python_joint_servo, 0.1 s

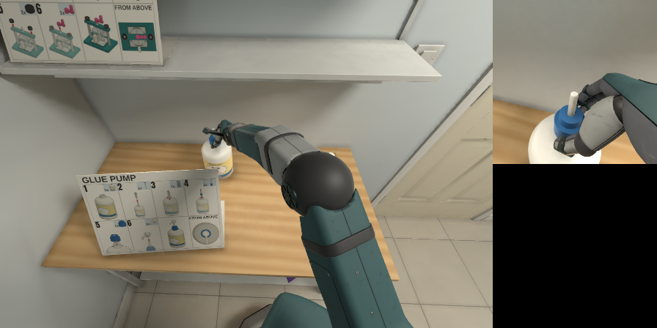R joints -57 47 77 4 44, 446 659 193, -16 53 -83, 92 39 8, 47, tips 15 14 124, 21 76 126, 4 75 125. Torso joints 581. Base. Head 34 50. Camera 4 216 779, 53 36 -77, 56 -83 0
arm.servo_j([-0.996, 0.824, 1.343, 0.073, 0.770])
arm.gripper.move(0.047)
arm.move_thumb(0.015, 0.014, 0.124)
arm.move_index(0.021, 0.076, 0.126)
arm.move_middle(0.004, 0.075, 0.125)
torso.move(0.581)
base.move(0.000, 0.000, 0.000)
head.move(0.593, 0.875)

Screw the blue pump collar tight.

arm.servo_j([-1.009, 0.881, 1.141, 0.351, 0.382])
arm.gripper.move(0.055)
arm.move_thumb(0.015, 0.011, 0.124)
arm.move_index(0.021, 0.081, 0.126)
arm.move_middle(0.004, 0.080, 0.125)
head.move(0.590, 0.873)
